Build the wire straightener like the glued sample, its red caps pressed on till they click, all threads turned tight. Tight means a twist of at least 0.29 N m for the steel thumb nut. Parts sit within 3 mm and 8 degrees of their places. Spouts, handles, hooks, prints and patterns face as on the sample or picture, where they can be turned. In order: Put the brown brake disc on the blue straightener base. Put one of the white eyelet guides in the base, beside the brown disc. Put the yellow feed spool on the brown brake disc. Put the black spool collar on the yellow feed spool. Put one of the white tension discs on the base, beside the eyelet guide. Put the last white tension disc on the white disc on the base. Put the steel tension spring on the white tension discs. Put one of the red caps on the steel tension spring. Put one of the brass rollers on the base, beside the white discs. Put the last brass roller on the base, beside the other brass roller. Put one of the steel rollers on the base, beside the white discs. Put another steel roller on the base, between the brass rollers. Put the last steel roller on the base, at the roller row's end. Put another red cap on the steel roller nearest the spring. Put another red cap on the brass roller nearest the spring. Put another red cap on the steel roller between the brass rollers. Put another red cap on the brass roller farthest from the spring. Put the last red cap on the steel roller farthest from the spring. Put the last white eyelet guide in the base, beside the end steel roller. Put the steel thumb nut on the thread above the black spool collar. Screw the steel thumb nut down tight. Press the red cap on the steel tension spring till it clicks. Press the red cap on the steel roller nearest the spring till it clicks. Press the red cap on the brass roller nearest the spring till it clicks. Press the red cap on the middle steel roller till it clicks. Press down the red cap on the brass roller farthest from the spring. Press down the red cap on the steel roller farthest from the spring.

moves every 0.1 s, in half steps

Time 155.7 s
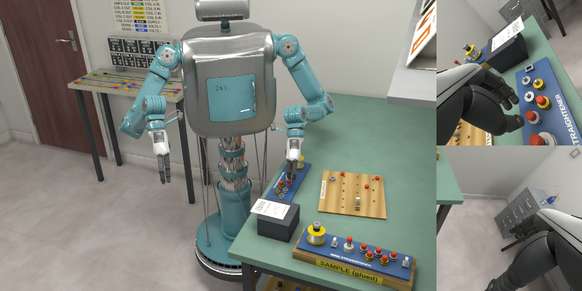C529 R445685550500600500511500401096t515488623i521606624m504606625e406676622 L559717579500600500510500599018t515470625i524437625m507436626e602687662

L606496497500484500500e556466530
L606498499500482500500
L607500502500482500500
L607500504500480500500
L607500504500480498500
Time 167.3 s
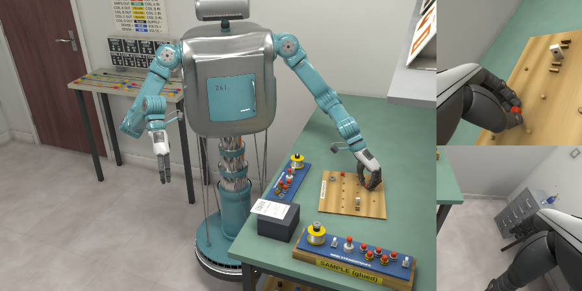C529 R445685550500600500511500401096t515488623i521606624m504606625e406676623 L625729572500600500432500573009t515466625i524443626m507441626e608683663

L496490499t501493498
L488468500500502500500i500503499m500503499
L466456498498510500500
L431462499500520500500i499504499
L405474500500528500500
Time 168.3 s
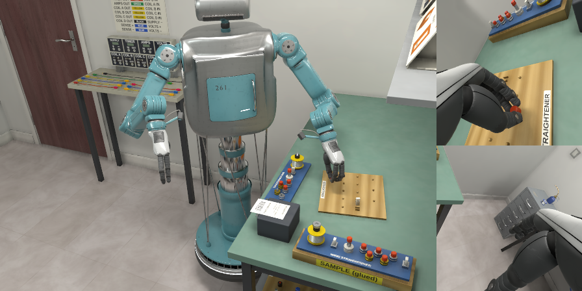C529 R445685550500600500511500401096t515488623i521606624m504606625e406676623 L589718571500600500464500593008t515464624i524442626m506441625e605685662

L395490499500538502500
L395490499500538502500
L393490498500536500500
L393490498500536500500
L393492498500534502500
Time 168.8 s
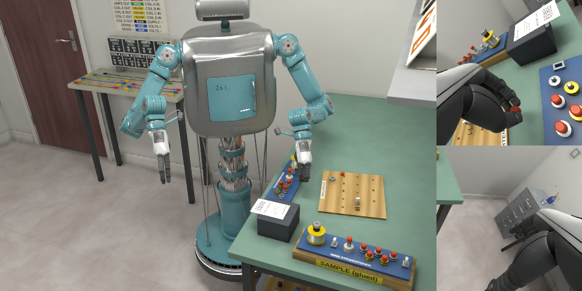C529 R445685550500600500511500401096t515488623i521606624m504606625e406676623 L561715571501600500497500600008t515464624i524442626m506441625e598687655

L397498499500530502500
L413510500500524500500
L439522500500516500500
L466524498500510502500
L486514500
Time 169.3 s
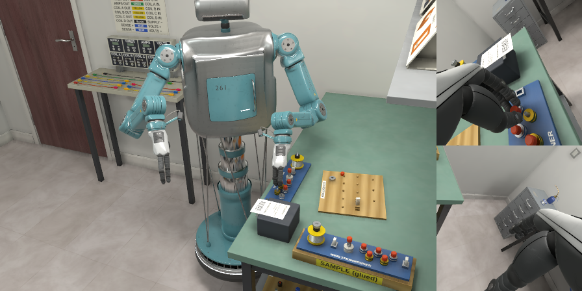C529 R445685550500600500511500401096t515488623i521606624m504606625e406676623 L542718571500600500516500599008t515464624i524442626m506441625e589690650

hold
hold
hold
L500514500
L500526500
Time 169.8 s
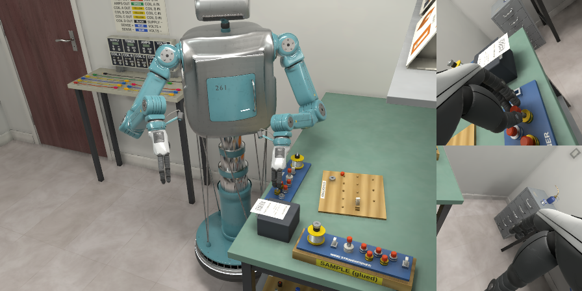C529 R445685550500600500511500401096t515488623i521606624m504606625e406676623 L541721571500600500516500599008t515464624i524442626m506441625e589690650

L500528500
L500520500
L500512500
hold
hold
hold
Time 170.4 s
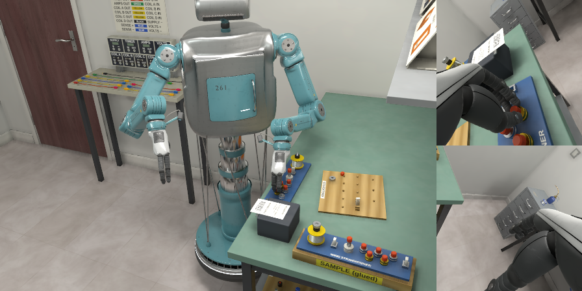C529 R445685550500600500511500401096t515488623i521606624m504606625e406676623 L541724571500600500516500599008t515464624i524442626m506441625e589691652

L500502500t500498499i500502499m500501499
Lt500501500i500501500m500501500
Li500499500m500499500
Lt500501500i500498500m500498500
Lt500502500i500497500m500497500
Lt500502500i500497500m500497500
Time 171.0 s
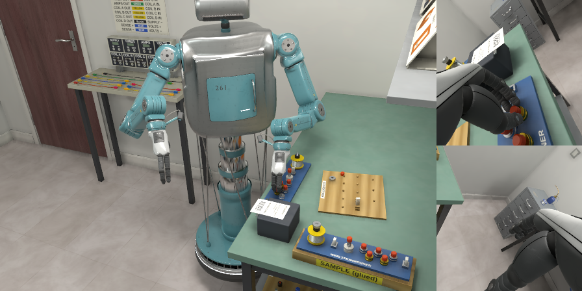C529 R445685550500600500511500401096t515488623i521606624m504606625e406676623 L541725571500600500516500599012t514466624i524440626m506439625e589691652

Lt500502500i500497500
L504488501500502500500t501502500i500497500
L510468504500504500500t501502500
L527458507500512500500
L554466515500526500500t500501500e570468506
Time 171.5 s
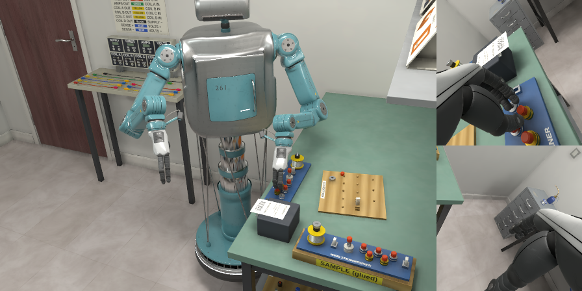C529 R445685550500600500511500401096t515488623i521606624m504606625e406676623 L544720571500600500520500598018t515469624i524436626m506437625e592689652

L574478520500534498500
L576488521500538500500
L569494522502538500500
L565498521502536500500
L563500521500536500500
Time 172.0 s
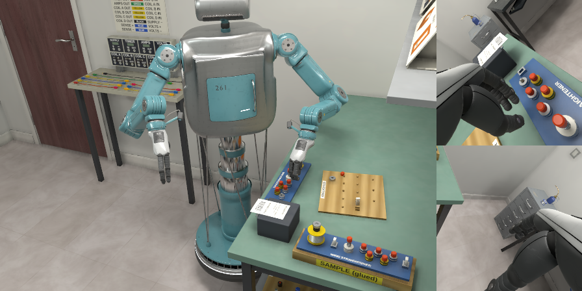C529 R445685550500600500511500401096t515488623i521606624m504606625e406676623 L562716577500600500551500586018t515470624i524436626m506437625e613677657

L563500521500538500500
L561500520502538500500
L561500520502538500500
L559498520500538502500
L559498522500538502500
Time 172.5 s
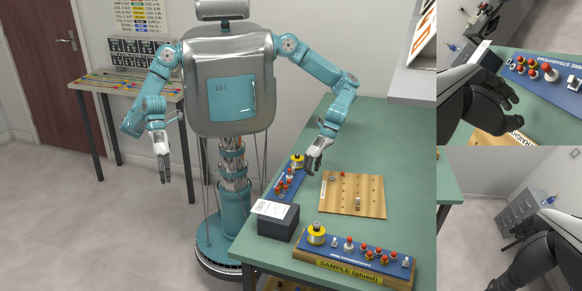C529 R445685550500600500511500401096t515488623i521606624m504606625e406676623 L579716582500600500577500564018t515470624i524436626m506437625e625665662

L559500524500538500500
L561500524500538500500
L563500525500538500500
L565500525500538500500
L566504527500538498500
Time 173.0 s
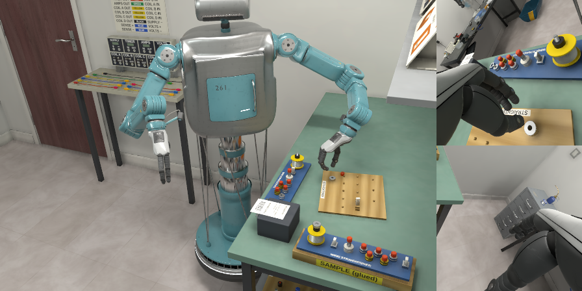C529 R445685550500600500511500401096t515488623i521606624m504606625e406676623 L595716589499600500594501535018t515470624i524436626m506437625e629659664

L572510530500538498500
L564520529500532500500
L547530522502524500500
L526528513502514498500
L510514504500506498500
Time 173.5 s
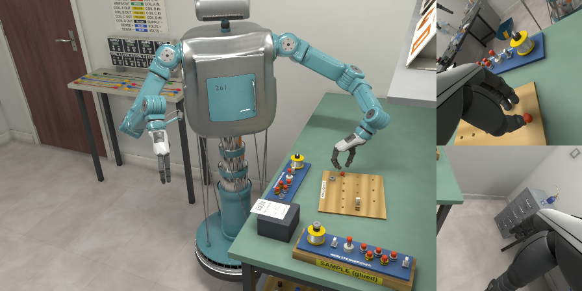C529 R445685550500600500511500401096t515488623i521606624m504606625e406676623 L609721595499600500599501510018t515470624i524436626m506437625e629659662

L502504500
hold
hold
L500516500
L500532500
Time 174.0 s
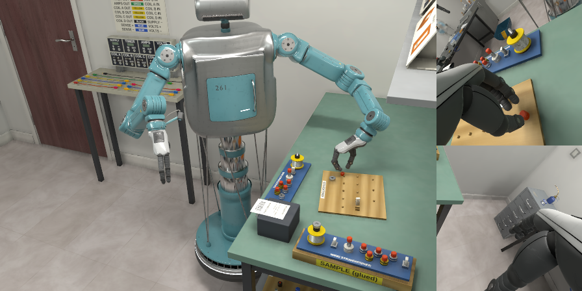C529 R445685550500600500511500401096t515488623i521606624m504606625e406676623 L609724595500600500600500510018t515470624i524436626m506437625e628659662

L500538500
L500532500
L500518500
L500506500
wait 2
Lt500495500i500506500m500505500
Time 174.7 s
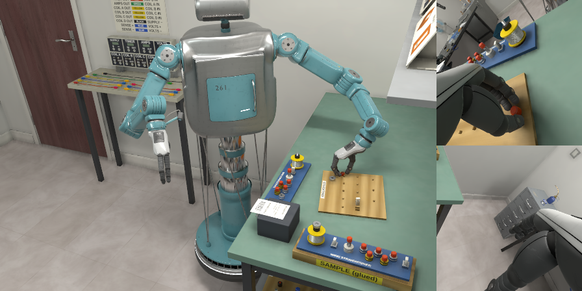C529 R445685550500600500511500401096t515488623i521606624m504606625e406676623 L609729595500600500600500510018t515469624i524436626m506437625e626662661

hold
Lt500495500i500507499m500505500
Lt500496500i500507499m500505500
Lt500498499i499502499m500501499
Lt500494498i499502499m500502499
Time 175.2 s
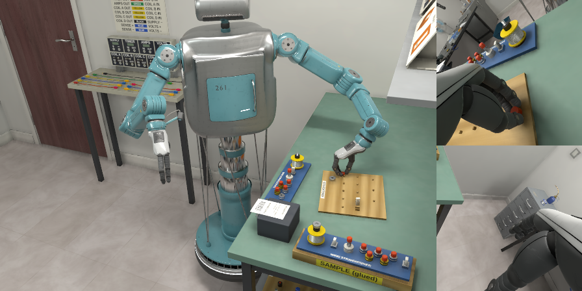C529 R445685550500600500511500401096t515488623i521606624m504606625e406676623 L609729595500600500600500510009t515466625i524443626m506442625e626662661

L496488497500498500500m500501499
L487466494500496500500t501493498i499503499m500502499
L465456482500488500500t501494499
L433460466500476500500
L412470455500466500500
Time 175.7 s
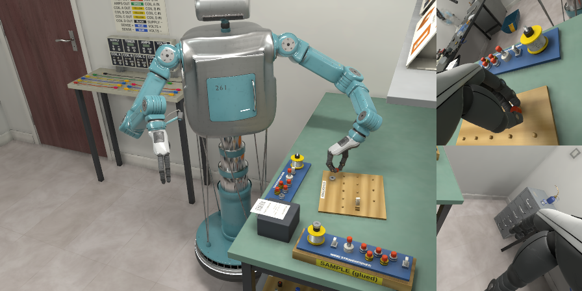C529 R445685550500600500511500401096t515488623i521606624m504606625e406676623 L599721590501600500598499522008t515465625i524442625m507442625e627661661

L405480452500462502500
L406486454500460502500
L410488457500458502500
L412488457500458500500
L412488457500460500500
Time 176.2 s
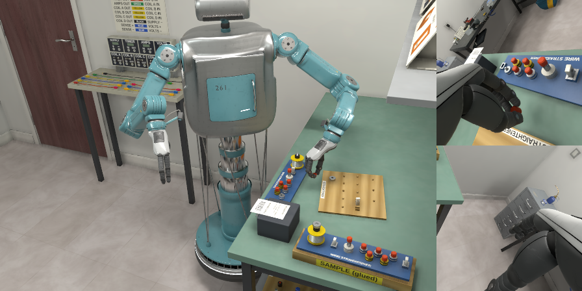C529 R445685550500600500511500401096t515488623i521606624m504606625e406676623 L575717578501600500583499555008t515465625i524442625m507442625e622667656

L410490457500460502500
L410490457500460502500
L408490456500460500500
L404494454498462500500
L414506459498468500500
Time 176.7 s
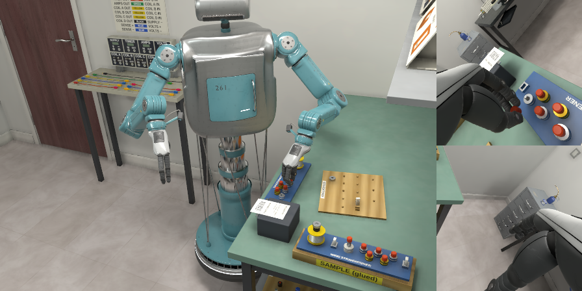C529 R445685550500600500511500401096t515488623i521606624m504606625e406676623 L551715566500600500559500580008t515465625i524442625m507442625e608677645

L438522471500478500500
L466524482500488500500
L487514494
hold
hold
hold
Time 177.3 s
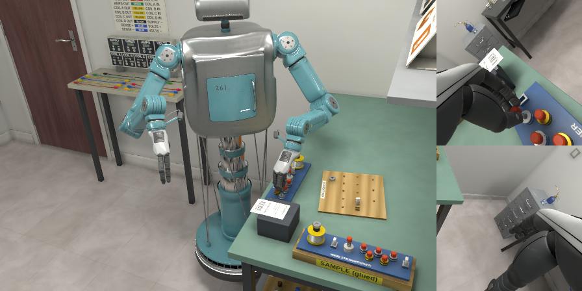C529 R445685550500600500511500401096t515488623i521606624m504606625e406676623 L545719563500600500553500585008t515465625i524442625m507442625e599681641

L502514500
L502526500
L500528500
L500522500
hold
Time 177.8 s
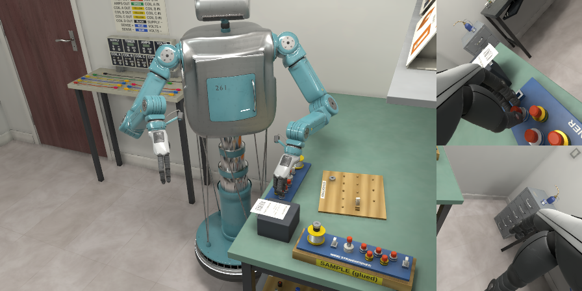C529 R445685550500600500511500401096t515488623i521606624m504606625e406676623 L545724563500600500553500585008t515465625i524442625m507442625e598682642

hold
hold
L500502500t500497499i500502500m500501500
Lt500501500i500501500m500501500
L500502500i500499500m500499500
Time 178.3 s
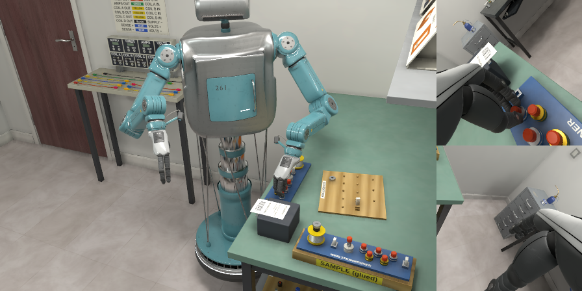C529 R445685550500600500511500401096t515488623i521606624m504606625e406676623 L545724563500600500553500585009t515466625i524442626m507441625e598682643

Lt500502500i500498500m500498500
Lt500502500i500497500m500497500
Lt500503500i500497500m500497500
Lm500497500
Lm500499500
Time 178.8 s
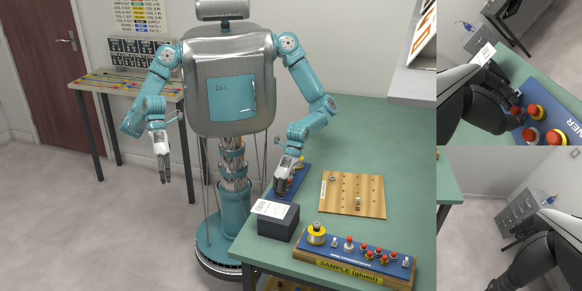C529 R445685550500600500511500401096t515488623i521606624m504606625e406676623 L545725563500600500553500585016t515469625i524438626m507438625e598682643

L504488499500498500500t500499500m500501500
L512464498500496500500m500501500
L538454490500492500500
L574460482500484500500
L599474476500478500500
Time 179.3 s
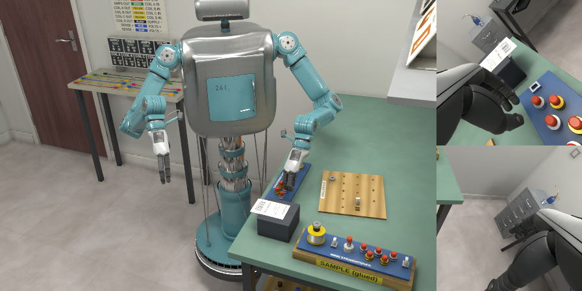C529 R445685550500600500511500401096t515488623i521606624m504606625e406676623 L556716561500600500545500589015t515468625i524438626m507438625e603679643

L610486474500474500500
L614492472500472500500
L614494472500470500500
L612494472500470500500
L612494472498470500500
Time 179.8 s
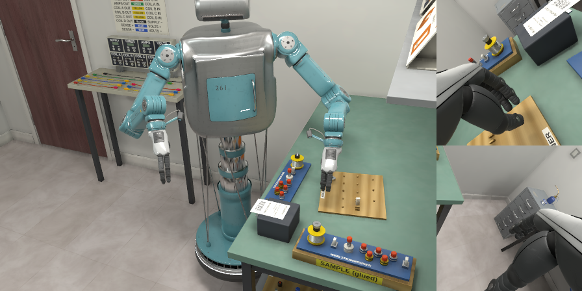C529 R445685550500600500511500401096t515488623i521606624m504606625e406676623 L585714553499600500521500598015t515468625i524438626m507438625e611674645

L612498472498472498500
L610504474500474498500
L593514477500480500500
L567524485500486500500
L538526492
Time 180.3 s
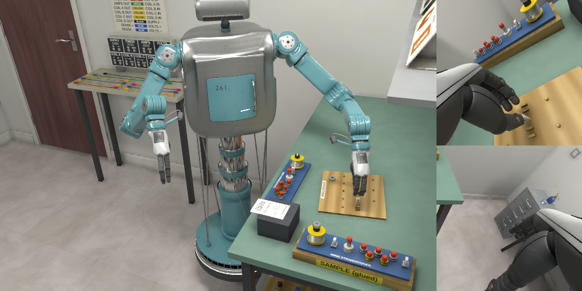C529 R445685550500600500511500401096t515488623i521606624m504606625e406676623 L609718548499600500503500600015t515468625i524438626m507438625e614670644

L515514496
hold
hold
L498516500
L500532500500504500500
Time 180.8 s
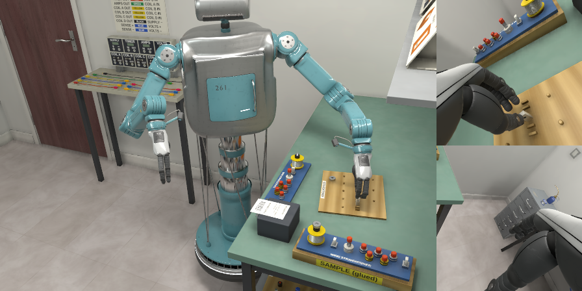C529 R445685550500600500511500401096t515488623i521606624m504606625e406676623 L609721548500600500503500600015t515468625i524438626m507438625e613671643

L500538500
L500534500
L500520502
L500508502
L500500500
hold
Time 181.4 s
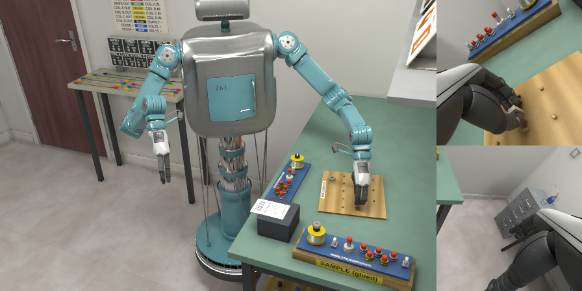C529 R445685550500600500511500401096t515488623i521606624m504606625e406676623 L610726548500600500505500600015t515468625i524438626m507438625e612672643

hold
Lt500494500i500507500m500505500
hold
Lt500494500i500507500m500505500
Lt500494500i500507500m500505500
Lt500498499i499503499m500501499
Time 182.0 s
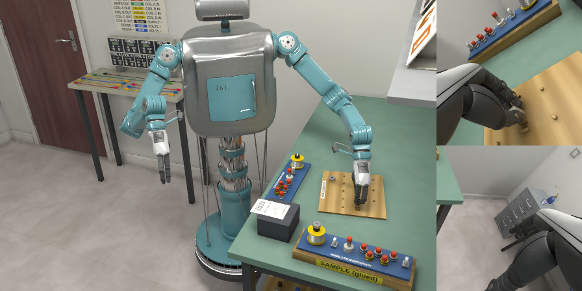C529 R445685550500600500511500401096t515488623i521606624m504606625e406676623 L610726548500600500505500600004t515463625i525445627m507443626e612672643

Lt501494497i499504498m500502498
Lt501490496i498504498m499503498
Li499504498
L496488501
L490466500500502500500i499505498
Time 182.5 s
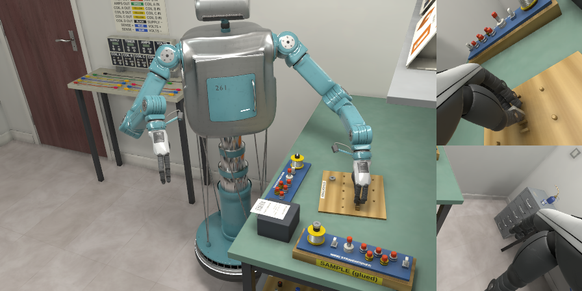C529 R445685550500600500511500401096t515488623i521606624m504606625e406676623 L609725548500600500505500600003t515462624i524445626m506443625e612672643

L467456503500506500500m500504498
L432460507500510500500
L405472512500514500500
L394482515500518500500
L390488514500520500500
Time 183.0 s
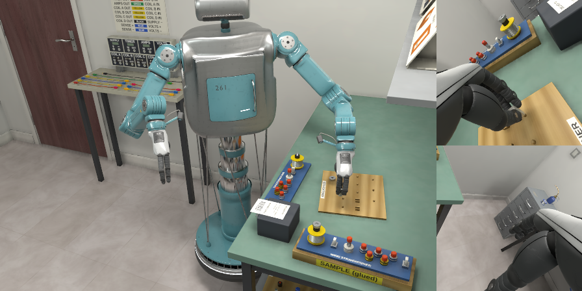C529 R445685550500600500511500401096t515488623i521606624m504606625e406676623 L591717550500600500515500599003t515462624i524445626m506444625e611673644

L391490512500520500500
L391490512500520500500
L390490514500520500500
L390492514502520502500
L392492512502520502500
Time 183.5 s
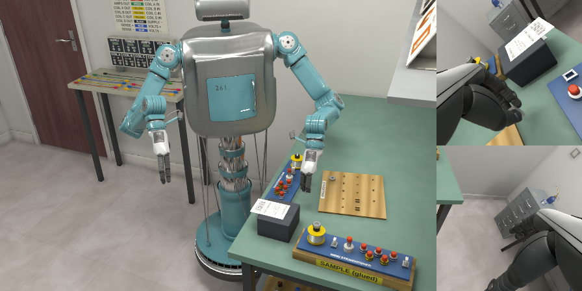C529 R445685550500600500511500401096t515488623i521606624m504606625e406676623 L562714554500600500532500595003t515462624i524445626m506444625e602678640

L394498513500520500500
L396508513500518500500
L415520512500514502500
L444534507500508502500
L473534504500504500500
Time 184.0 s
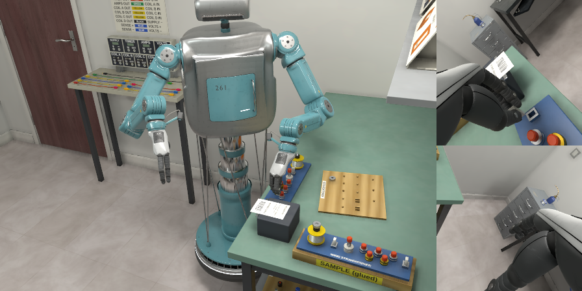C529 R445685550500600500511500401096t515488623i521606624m504606625e406676623 L539718556500600500545500589003t515462624i524445626m506444625e592682636

hold
L498504500
L500500500
hold
L500502500
L500508500498496502500
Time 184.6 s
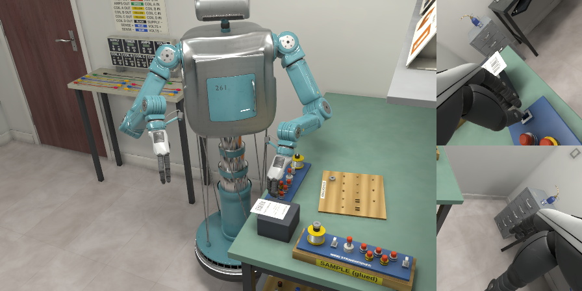C529 R445685550500600500511500401096t515488623i521606624m504606625e406676623 L538720556500600500545500589003t515462624i524445626m506444625e591682636

L500516502497494504500
L500512502497494504500
hold
hold
hold
L500504500
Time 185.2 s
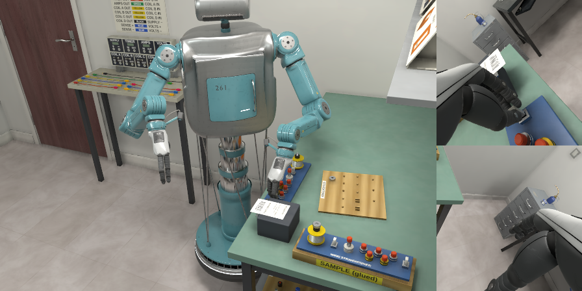C529 R445685550500600500511500401096t515488623i521606624m504606625e406676623 L538722557498600498542502591003t515462624i524445626m506444625e590684638

L500510500
L500512500
L500512500
L500512502
L502514502
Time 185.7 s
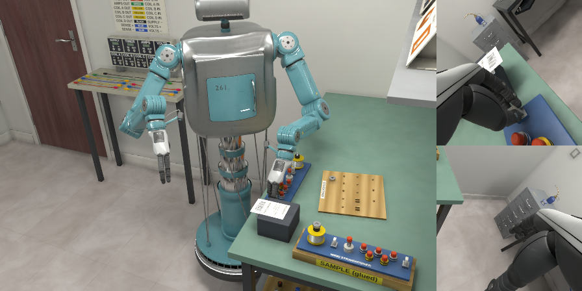C529 R445685550500600500511500401096t515488623i521606624m504606625e406676623 L538725557498600498542503591002t515462624i524445626m506444625e590684638

L502516502
L501518504
L500498500
Lt502492498i498506498m500503499
hold
